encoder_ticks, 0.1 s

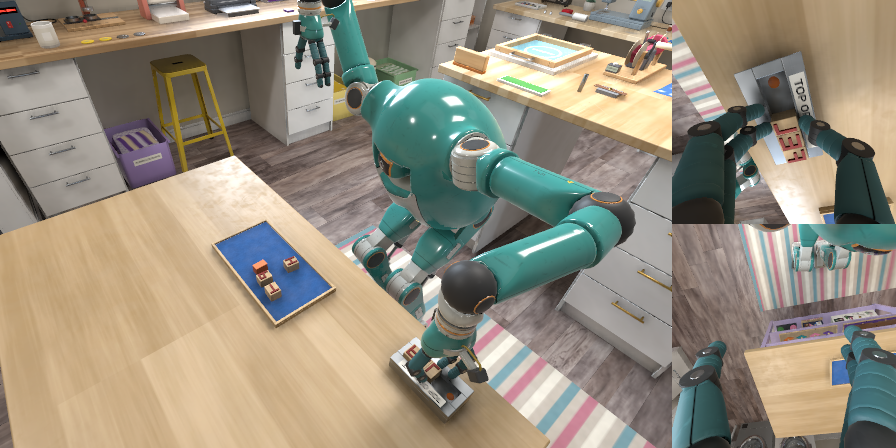R joints 49 144 28 109 -25 103 138, 292 -230 303, 0 0 -100, 0 100 0, 126, tips 0 -75 146, 12 74 147, -12 74 147. L joints 115 110 -83 91 -75 90 -5, 465 528 50, -1 0 -100, 97 -23 -1, 33, tips 0 25 146, 12 -29 147, -12 -20 147. Torso joints 300. Base. Camera 807 711 686, -41 -63 -66, -85 53 3
2610,3690,2364,3293,1768,3218,3617,126,0,-75,146,12,74,147,-12,74,147,3361,3299,1105,3088,1192,3066,1986,33,0,25,146,12,-29,147,-12,-20,147,300,0,0,2048

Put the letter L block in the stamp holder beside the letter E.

2610,3690,2364,3293,1767,3218,3617,126,0,-75,146,12,74,147,-12,74,147,3368,3297,1117,3085,1193,3085,1989,34,0,26,146,12,-26,147,-12,-24,147,300,0,0,2048
